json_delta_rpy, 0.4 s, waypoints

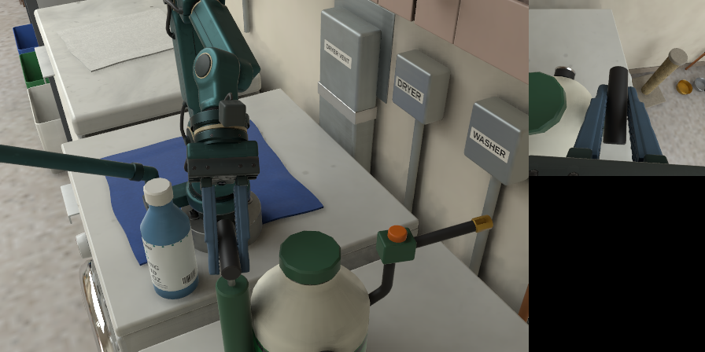R 331 -96 246, 69 -26 -67, -27 -96 9, 21. Camera 770 -227 702, -74 31 -59, 41 91 -4

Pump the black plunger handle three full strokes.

{"arm": {"position": {"x": -0.1, "y": 1.0, "z": 101.9}, "rotation": {"roll": 0.3, "pitch": 0.4, "yaw": -0.1}, "grip": 0.00}}
